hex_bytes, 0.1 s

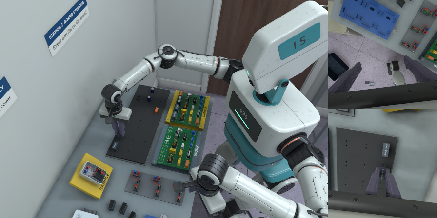R -202 1004 728, 0 100 0, -97 0 25, 16. L 121 850 319, 0 100 0, -34 0 94, 128. Base. Camera 1040, 0 75 66, 100 0 0

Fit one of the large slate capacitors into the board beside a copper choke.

80D7D3796800800800E9C800800800800800800000800800800
